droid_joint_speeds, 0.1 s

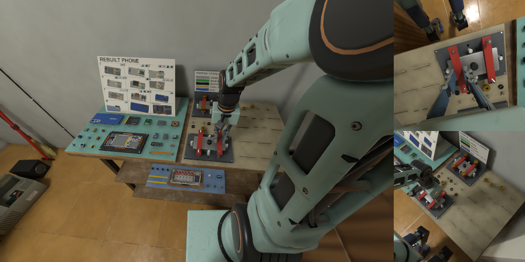R joints 2 6 7 126 -1 48 12, 382 31 66, 0 0 -100, 10 99 0, 21. Torso joints 290. Base. Head 0 49. Camera -2 135 559, 66 0 -75, 0 -100 0

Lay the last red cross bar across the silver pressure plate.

[0.00, 0.04, 0.00, 0.03, -0.01, -0.07, 0.01, 1.00, 0.000, 0.000, 0.000, 0.00, 0.00, 0.00]
